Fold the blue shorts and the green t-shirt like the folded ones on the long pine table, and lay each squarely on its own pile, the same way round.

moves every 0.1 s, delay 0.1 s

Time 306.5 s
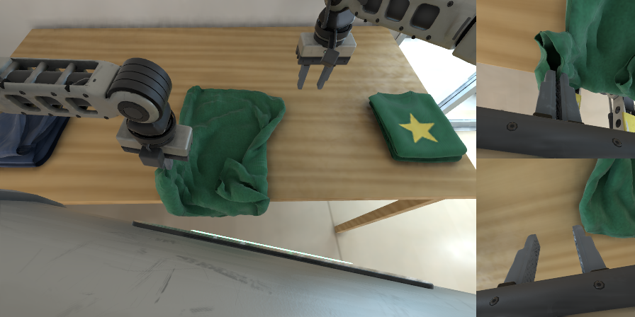C562 R552598355500600500400500500042e587532292 L466600297481598502598519491003e402547298 E511562

L532497497500496509500e556492534
L532500497500496509500e556487529
L531504497500497510500e557485524
L531507497500497510500e557485518
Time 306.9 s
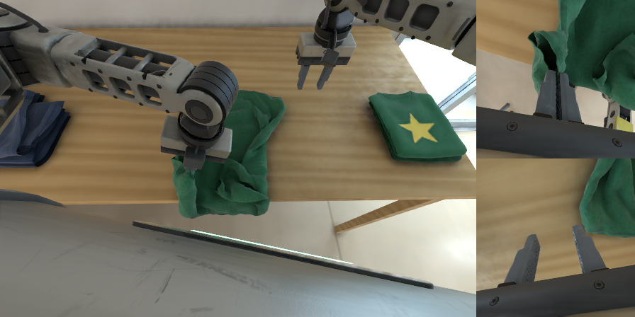C562 R552598355500600500400500500042e587532292 L480599296468595501594532496003e425544313 E511562

L530510498500496509500e554485512
L529511498501496509500e552486507
L528514498500496508500e550489502
L528517498500497507500e547498497
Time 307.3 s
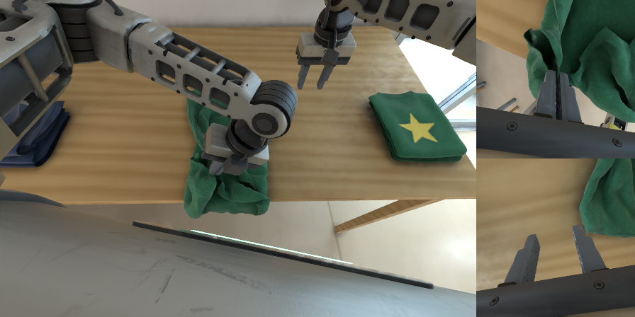C562 R552598355500600500400500500042e587532292 L492604295454589499589546501003e449537319 E511562

L526519499500497507500e541509493
L523522498500497507500e533516491
L518525499500497506500e529519489
L515526499499498505500e526519488
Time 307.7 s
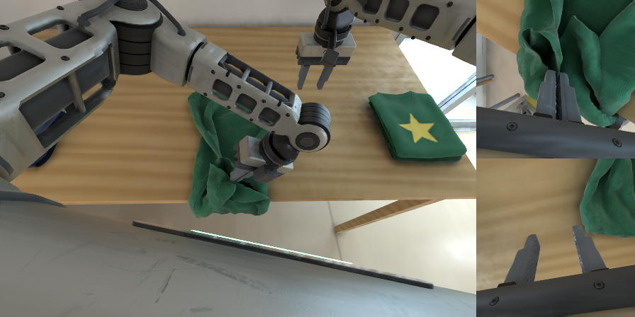C562 R552598355500600500400500500042e587532292 L503612294445583497583555505003e467540316 E511562

L509517499499499503500
L503506500
hold
L499500500
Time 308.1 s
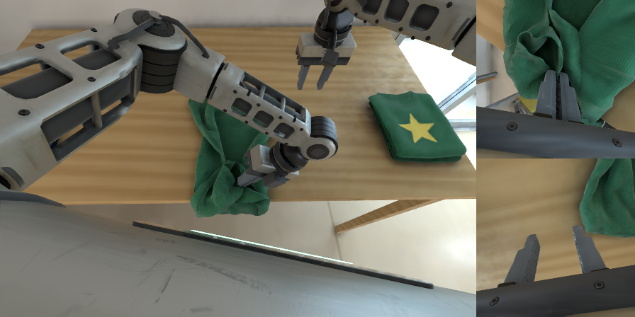C562 R552599355500600500400500500042e587532292 L506618294442581495581559506003e474545313 E511562

hold
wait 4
L502504500
L503507500
L502506500
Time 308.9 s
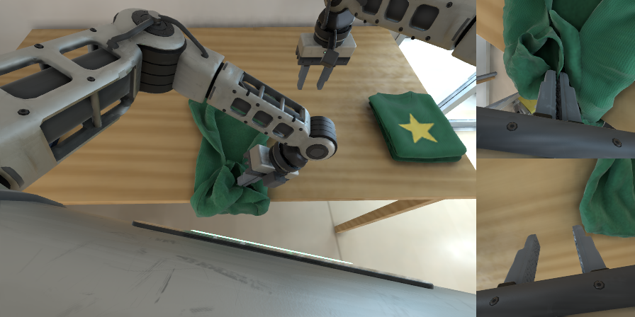C562 R552599355500600500400500500042e587533292 L506619294442581495581558506003e474545313 E511562

hold
hold
hold
L499499500501500500510
